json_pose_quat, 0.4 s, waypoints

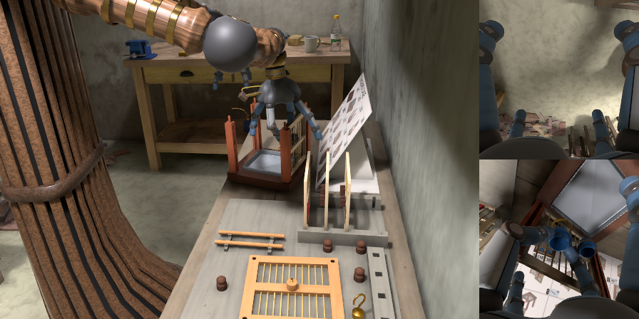R 604 80 168, 11 -6 -99, 49 87 0, 28, tips 0 -24 178, 115 0 177, 0 24 178, -116 0 177. L 366 939 105, 0 0 -100, 67 -74 0, 195, tips 0 110 179, 110 0 179, 0 -110 179, -110 0 179. Camera 584 -1123 673, -9 89 -44, 100 7 -7
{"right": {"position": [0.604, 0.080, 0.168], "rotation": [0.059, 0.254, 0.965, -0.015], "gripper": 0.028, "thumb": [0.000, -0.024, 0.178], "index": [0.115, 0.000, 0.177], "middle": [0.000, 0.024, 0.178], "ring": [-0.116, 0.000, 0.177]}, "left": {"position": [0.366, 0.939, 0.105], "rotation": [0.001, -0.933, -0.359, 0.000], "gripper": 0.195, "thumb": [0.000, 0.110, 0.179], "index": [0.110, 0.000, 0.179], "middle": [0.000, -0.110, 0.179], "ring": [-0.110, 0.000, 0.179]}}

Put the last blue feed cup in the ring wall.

{"right": {"position": [0.604, 0.080, 0.163], "rotation": [0.054, 0.254, 0.966, -0.012], "gripper": 0.014, "thumb": [0.000, -0.017, 0.175], "index": [0.116, 0.000, 0.176], "middle": [0.000, 0.013, 0.173]}}
